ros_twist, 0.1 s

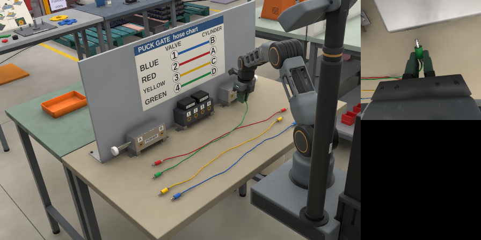R 571 -199 58, 16 1 -99, 3 -100 -1, 14. Base. Camera -538 1022 911, 69 -53 -50, -64 -76 -9

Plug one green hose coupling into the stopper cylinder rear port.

twist: {linear: {x: 0.051, y: 0.009, z: 0.007}, angular: {x: 0.00, y: 0.00, z: 0.00}}
gripper: {position: 0.000}
cmd_vel: {linear: {x: 0.000, y: 0.000}, angular: {z: 0.00}}
